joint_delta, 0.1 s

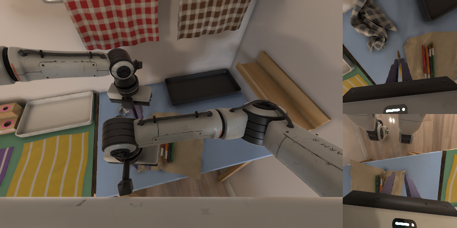R joints 59 -4 -90 99 57 -98 105, 283 98 52, 5 0 -100, 6 100 0, 34. L joints 86 30 -106 94 85 -72 -122, 467 131 64, 0 0 -100, -12 -99 0, 11. Torso joints 377. Base. Head 0 56. Camera 141 0 574, 56 0 -83, 0 -100 0

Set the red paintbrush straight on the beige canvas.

R500501501500501501498500 L489458505486490499541495 B500500500
